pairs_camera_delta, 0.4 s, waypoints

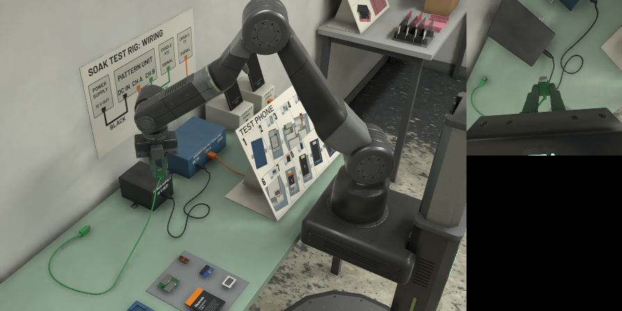R -205 47 1451, 0 80 60, 99 -10 13, 19. Base. Camera 1074, -1 -80 -60

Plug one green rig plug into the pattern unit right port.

position x=+86 y=-53 z=+111 rotation rx=+0.0 ry=-16.8 rz=-12.9 grip=-9 | base forward=+0 left=+0 turn_left=+0.0
